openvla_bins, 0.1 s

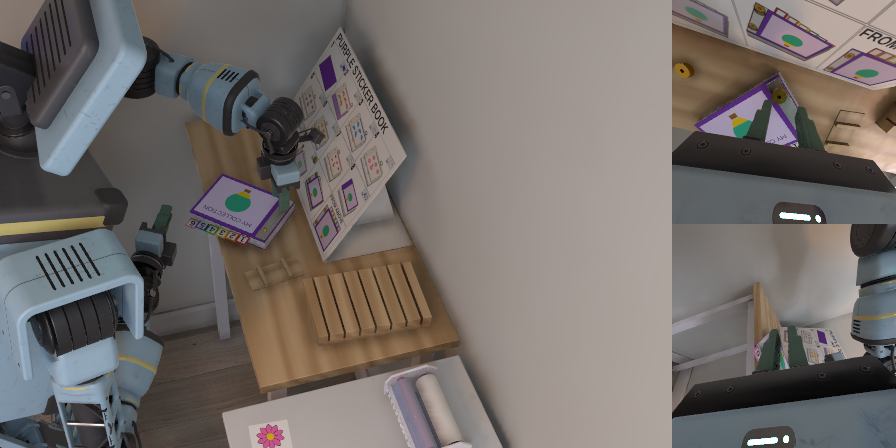R -342 -19 1723, 15 -74 65, 13 -64 -76, 12. L -114 -54 1771, -4 67 74, 35 70 -62, 33. Base. Camera 2154, 4 -68 -73

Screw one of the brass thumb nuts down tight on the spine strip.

128 128 128 128 128 128 28 130 126 131 129 101 99 78 128 128 128
